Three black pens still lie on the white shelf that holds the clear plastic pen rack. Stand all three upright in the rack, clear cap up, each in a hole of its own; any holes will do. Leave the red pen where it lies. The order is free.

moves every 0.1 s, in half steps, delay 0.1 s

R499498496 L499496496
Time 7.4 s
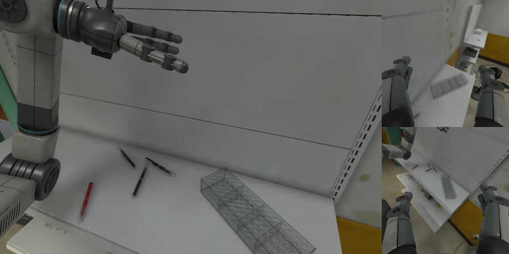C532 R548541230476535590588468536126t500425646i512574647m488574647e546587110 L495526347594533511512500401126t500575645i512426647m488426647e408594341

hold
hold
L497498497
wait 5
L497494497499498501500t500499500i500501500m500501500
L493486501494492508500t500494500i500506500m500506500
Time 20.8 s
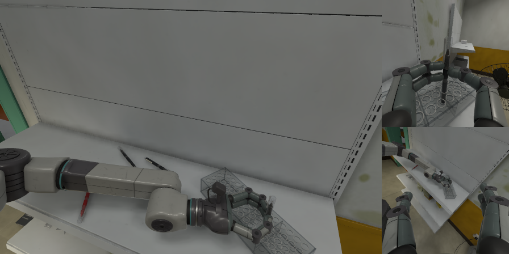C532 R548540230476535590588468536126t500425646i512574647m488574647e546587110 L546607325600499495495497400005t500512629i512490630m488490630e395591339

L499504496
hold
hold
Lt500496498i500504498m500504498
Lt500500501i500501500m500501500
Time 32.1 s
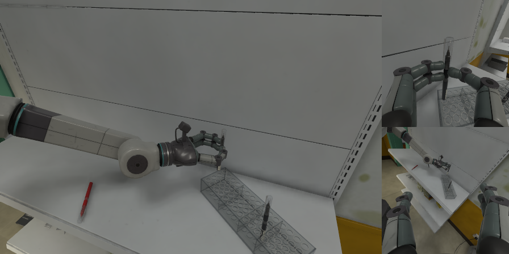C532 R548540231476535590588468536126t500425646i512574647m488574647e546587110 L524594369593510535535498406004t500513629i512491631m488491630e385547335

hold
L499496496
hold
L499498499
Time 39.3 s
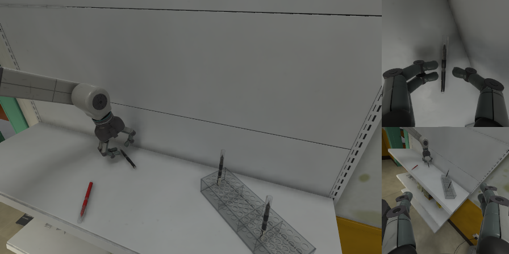C532 R548541230476535590588468536126t500425646i512574647m488574647e546587110 L441625405512597521577478560024t500521630i512480631m488480631e380525322

L501528501471500516500
L497524497483500511500
L497518497493500504500
L499514496
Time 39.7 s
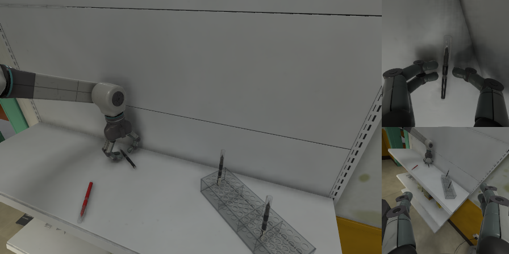C532 R548540230476535590588468536126t500425646i512574647m488574647e546587109 L441631405502600503578497563024t500521630i512480631m488480631e389535332

L500508497500500500500t500495500i500505500m500505500
hold
L499502499t500495500i500505500m500505500
Lt500497500i500505500m500505500
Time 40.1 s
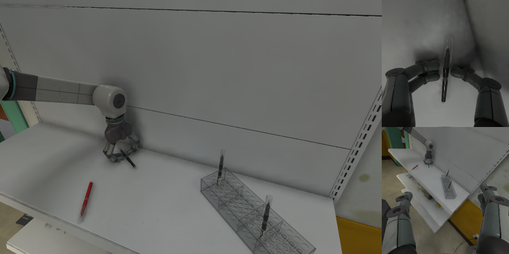C532 R548540230476535590588468536126t500425646i512574647m488574647e546587110 L441633405502600502578497563016t500517630i512484630m488484630e390536333

Lt500497499i500505500m500505500
Lt500497500
L499500496t500497500i500504501m500504501
L499500496t500502500i500501501m500499501
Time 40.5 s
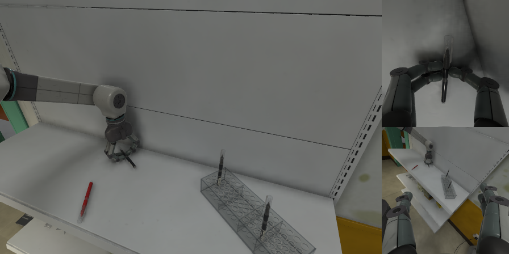C532 R548540230476535590588468536126t500425646i512574647m488574647e546587110 L441633405502600502578497563008t500514630i512488630m488488630e390536333

Lt500498498i500502499m500502499
Lt500494495i500505497m500504497
Lt500490494i500507496m500507496
Li500506497
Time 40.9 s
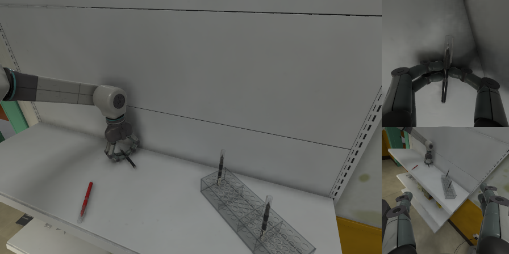C532 R548540230476535590588468536126t500425646i512574647m488574647e546587110 L441633405502600502578497563006t500513628i512490629m488490629e390536333

L499494496i500507497m500507497
L499486496t500492496
L499476499m500507497
L499468499i500507497
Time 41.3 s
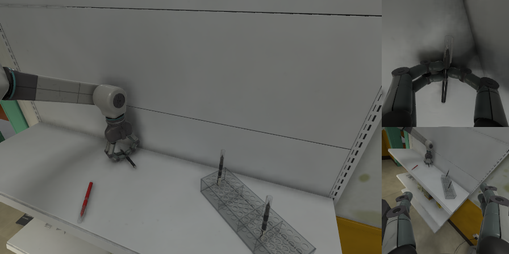C532 R548540230476535590588468536126t500425646i512574647m488574647e546587110 L441632405502600502578497563005t500512628i512490630m488490629e389536333

L500458497506500497500
L499448496517500492500
L499440496527500486500
L496434496535500482500
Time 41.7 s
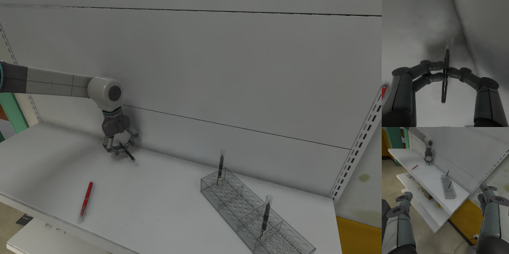C532 R548541230476535590588468536126t500425646i512574647m488574647e546587110 L441623406505599510577490562005t500512628i512490630m488490630e387531329

L496446496529500484500
L497470497516500491500
hold
Lt500491496i500508496m500508496
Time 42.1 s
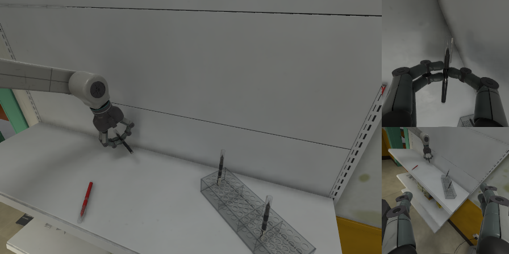C532 R548540230476535591588468536126t500425646i512574647m488574647e546587110 L441615405514595526576473559005t500512628i512490630m488490630e380524321

hold
hold
L507490490506512495500
L520486487512526489500
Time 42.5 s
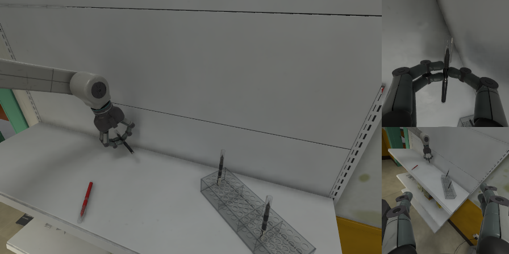C532 R548540230476535590588468536126t500425646i512574647m488574647e546587110 L441615406514595526576472559004t500512629i512490630m488490630e379524321

L532484484519538485500
L540482482523544481500
L546480476528548480500
L551478472532548481500
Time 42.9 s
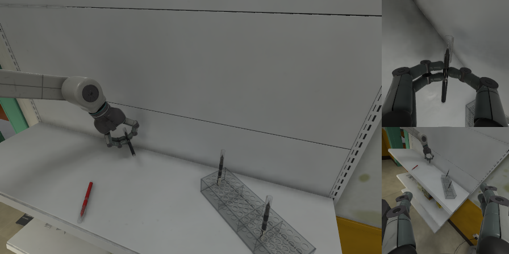C532 R548540230476535590588468536126t500425646i512574647m488574647e546587110 L449612403533589532585457531004t500512629i512490630m488490630e371528318

L553476472533544483500
L558474468536544483500
L562472464539542483500
L564470463540540485500
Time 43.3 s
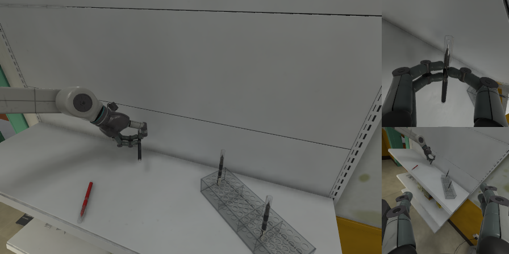C532 R548540230476535590588468536126t500425646i512574647m488574647e546587110 L461608397555574538582444490004t500512629i512490630m488490630e362537315

L567470460543538485500
L571470456546536485500
L573470455546532485500
L575470452546530485500
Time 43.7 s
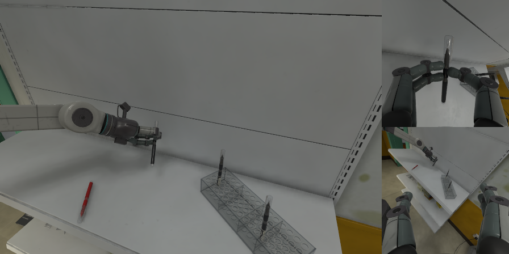C532 R548540230476535590588468536126t500425646i512574647m488574647e546587110 L476602389573555541569445452004t500512629i512490630m488490630e356548315

L580470448549528485500
L583470445552526485500
L586472443554522485500
L587474438556520484500
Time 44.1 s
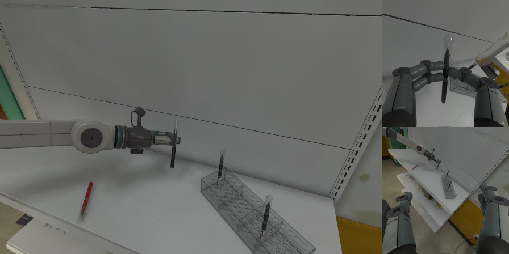C532 R548540230476535590588468536126t500425646i512574647m488574647e546587110 L493595379585531541551462423004t500512629i512490630m488490630e357557319

L585484435554516485500
L580490437552512485500
L564498446544510486500
L542502463533506489500
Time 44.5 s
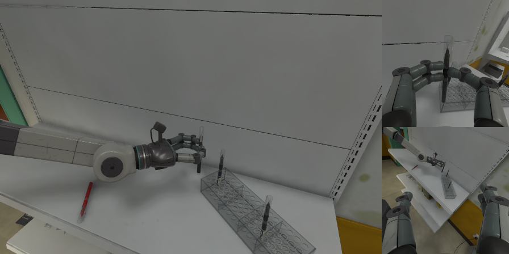C532 R548541230476535590588468536126t500425646i512574647m488574647e546587110 L511592366592507539539490409004t500512629i512490630m488490630e369554328

L518502481519502494500
L505500490
hold
hold
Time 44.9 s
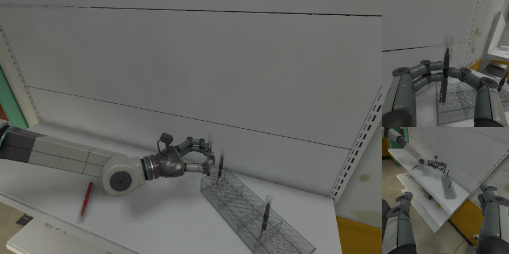C532 R548540230476535590588468536126t500425646i512574647m488574647e546587110 L515593363593499538538499407004t500512629i512490630m488490630e374558332

hold
hold
L501498499
hold
hold
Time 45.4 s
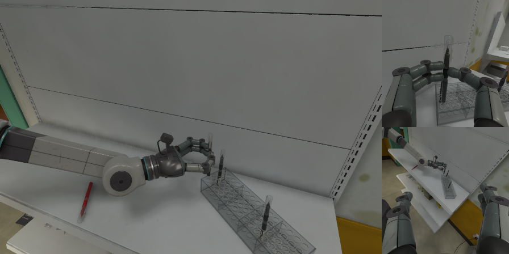C532 R548540230476535590588468536126t500425646i512574647m488574647e546587110 L516593363593499537537499407004t500512629i512490630m488490630e374558333

hold
L496502498
L496508498
L499512499
L499514499
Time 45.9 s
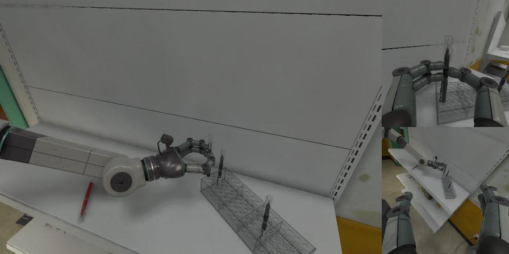C532 R548540230476535590588468536126t500425646i512574647m488574647e546587110 L515594364593499538537499407004t500512629i512490630m488490630e375558333

L499518499
L499522496
L499526496
L497528497
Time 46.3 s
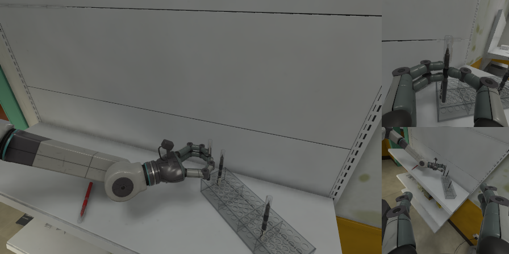C532 R548540230476535590588468536126t500425646i512574647m488574647e546587110 L515599364593499538538499407004t500512629i512490630m488490630e376560334

L499526499
L500524497
L499520496
L497516497
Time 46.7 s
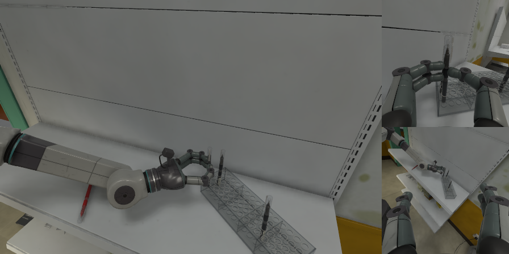C532 R548540230476535590588468536126t500425646i512574647m488574647e546587110 L515605364593499537537499407004t500512629i512490630m488490630e378562335

L497512497
L500510497
L500506497
hold
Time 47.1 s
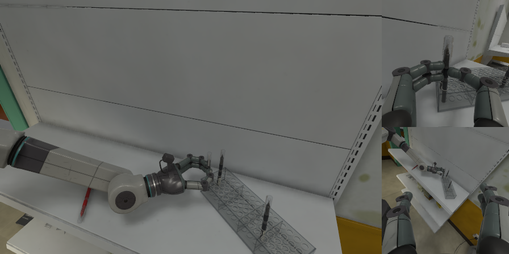C532 R548540230476535590588468536126t500425646i512574647m488574647e546587110 L515609364593499538537499407004t500512629i512490630m488490630e379563336

hold
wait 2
Lt500496498i500505498m500504498
Lt500501500i500501500m500501500
Li500499500m500499500
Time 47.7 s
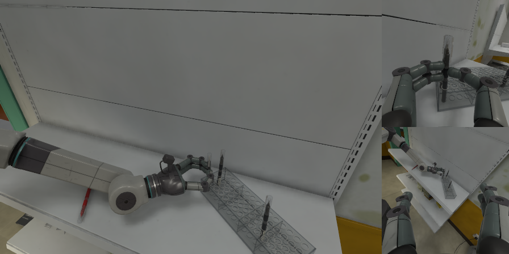C532 R548540230476535590588468536126t500425646i512574647m488574647e546587110 L515609364593499538538499407005t500512629i512490630m488490630e379563336

Lt500501500i500498500m500498500
Lt500501499i500497499m500497499
Lt500502499i500497499m500497499
Lt500508501i500492500m500492500
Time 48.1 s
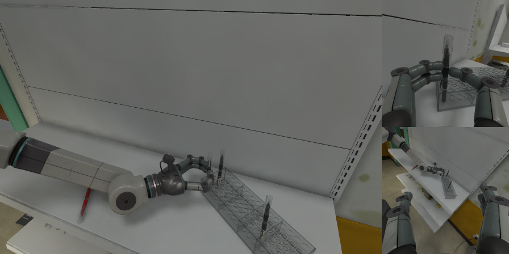C532 R548540230476535590588468536126t500425646i512574647m488574647e546587110 L515609364593499538537499407009t500514630i512488630m488488630e379563336

Lt500507500
Lt500505500
hold
hold
